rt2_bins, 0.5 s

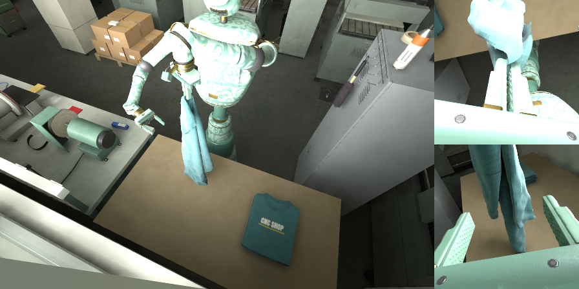R 442 -222 385, 24 95 -19, 97 -24 0, 79. L 500 47 763, 0 -1 -100, -43 -90 1, 3. Base. Camera 1019 372 1283, -55 -21 -81, -38 92 2

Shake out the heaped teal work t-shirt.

0 131 142 108 123 129 135 81 125 128 130 131 121 100 255 128 128 128
